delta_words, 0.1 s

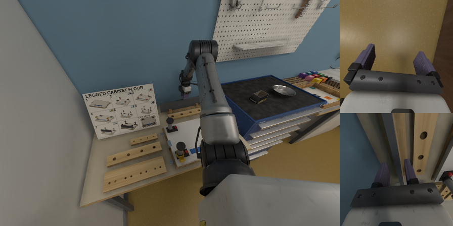R 114 526 738, 0 100 0, 30 0 -95, 37. L 53 1097 -448, 27 84 -46, -96 19 -23, 94. Base. Head -85 44. Camera 1489, 0 69 72, 100 0 0

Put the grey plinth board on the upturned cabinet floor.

R right 2 down 10 near 1 close 1 L right 0 E501500
